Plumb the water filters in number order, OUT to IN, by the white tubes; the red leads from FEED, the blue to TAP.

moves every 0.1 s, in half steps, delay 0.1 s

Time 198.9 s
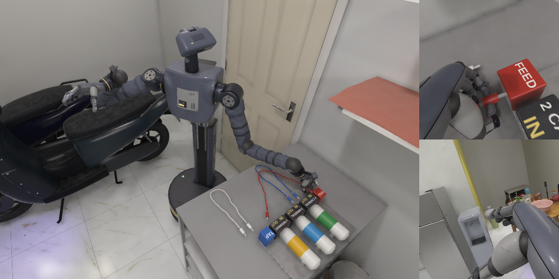C542 R365634460483543412406465501096t515488623i521606624m504606625r487607622l472604602e347677536 L632752435514593466418491444003t518467606i518442608m507456563r490457556l478458552e555730497

L507498488502482501500t501488494i502512493
L508500486502482501500t502486493i503514492m500499500r500500499
L508500486502484501500t503484491i503516490
L510500487502486501500t504482490i504518489m500500499l500500499
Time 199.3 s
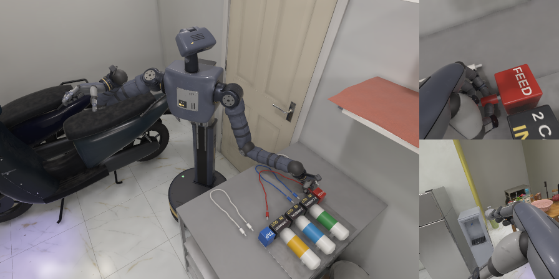C542 R364634461483543412406465501096t515488623i521606624m504606625r487607622l472604602e347677536 L634752433517594469426491433002t515466605i518442607m507455564r490457556l478459552e556728490

L511500486500486500500t505480489i504519487m500500499
L511500483500488500500t506478487i504521485e513490480
L511500483500492500500
L513500483500496500500
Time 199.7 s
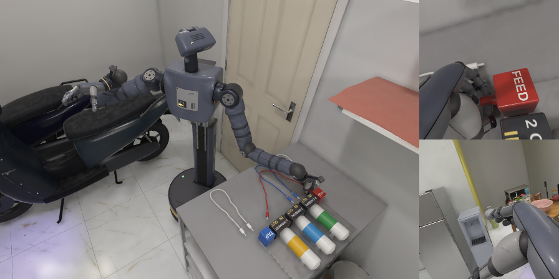C542 R364634461483543411406465501096t515488623i521606624m504606625r487607622l472604602e347677536 L634752432519594471432491427002t514465605i519442607m507455563r490457556l478459551e557727486

L510500487500506500500
L507498491498518499500
L506498495498522499500
L504498498498522499500
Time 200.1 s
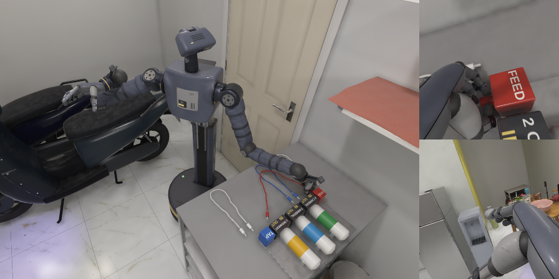C542 R364634461483543412406465501096t515488623i521606624m504606625r487607622l472604602e347677536 L635753431517593469428491432001t514465605i519442607m507455563r490457556l478459551e557727487

L502498501498520499500
L498498503498516499500
L496498505500510500500
L496498505500506500500
